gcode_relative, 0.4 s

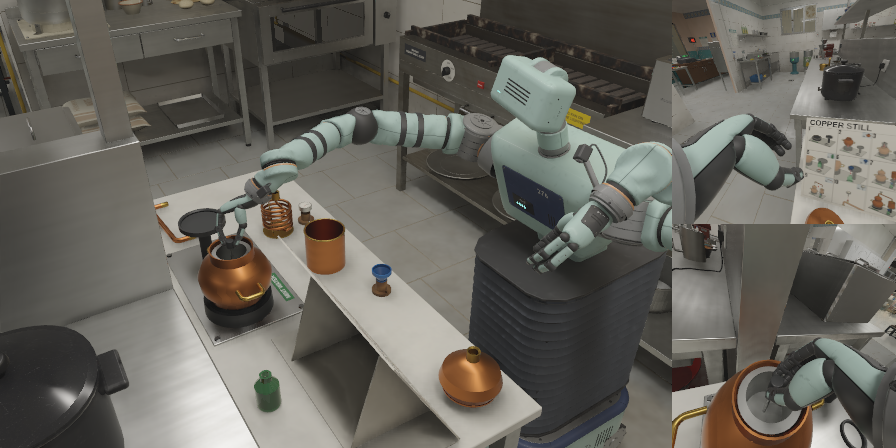R 816 -260 187, 33 32 -89, 71 -71 1, 11, tips 13 24 104, 19 48 106, 4 48 105. L 499 314 380, 37 -53 -76, -82 -58 0, 27, tips 12 -20 104, 17 -59 105, 3 -60 105. Base. Camera 1125 823 927, -40 -74 -54, -87 49 -3

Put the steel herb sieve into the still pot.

T1 G91 G1 X-0.4 Y0.3 Z-8.4 A0.0 B0.0 C0.0 S0.0
